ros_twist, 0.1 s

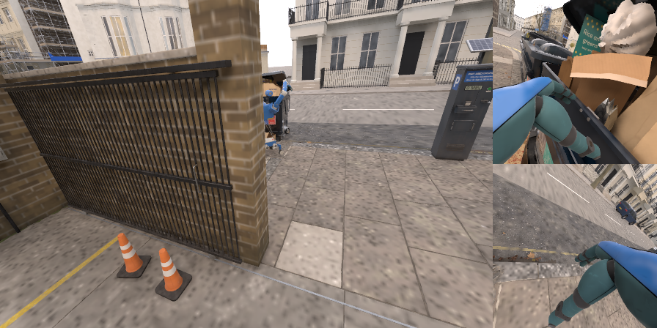R 494 -125 539, 0 0 -100, 100 0 0, 96, tips 15 -12 123, 21 106 124, 4 106 125. L 263 783 420, 70 56 -44, 57 -81 -12, 94, tips 15 8 124, 21 -101 125, 4 -102 125. Base. Camera -2101 -3859 1051, 34 84 -43, 91 -41 -8

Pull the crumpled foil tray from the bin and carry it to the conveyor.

right_twist: {linear: {x: 0.000, y: 0.000, z: 0.000}, angular: {x: 0.00, y: 0.00, z: 0.00}}
right_gripper: {position: 0.096}
right_thumb: {thumb_x: 0.000, thumb_y: 0.000, thumb_z: 0.000}
right_index: {index_x: 0.000, index_y: 0.000, index_z: 0.000}
right_middle: {middle_x: 0.000, middle_y: 0.000, middle_z: 0.000}
left_twist: {linear: {x: 0.011, y: 0.168, z: -0.023}, angular: {x: -0.12, y: -0.26, z: 0.43}}
left_gripper: {position: 0.095}
left_thumb: {thumb_x: 0.000, thumb_y: 0.000, thumb_z: 0.000}
left_index: {index_x: 0.000, index_y: 0.000, index_z: 0.000}
left_middle: {middle_x: 0.000, middle_y: 0.000, middle_z: 0.000}
cmd_vel: {linear: {x: 0.000, y: 0.000}, angular: {z: 0.00}}
